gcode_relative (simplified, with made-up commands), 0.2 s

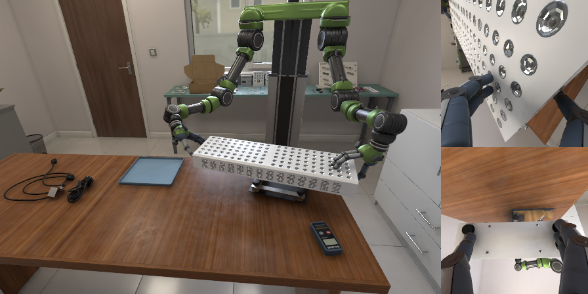R 680 -322 183, 1 78 -63, -100 -2 -4, 126, tips 0 -75 145, 12 74 146, -12 74 147. L 716 293 189, 24 -72 -65, -21 61 -76, 94, tips 0 69 143, 12 -43 147, -12 -43 148. Base. Camera 1601 118 704, -84 -30 -45, -33 94 -3

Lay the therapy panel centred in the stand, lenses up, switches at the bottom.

T2 G91 G1 X0.0 Y0.0 Z0.0 A0.0 B0.0 C0.0 S78.7
M100 (base) -15.2 27.8 -0.7
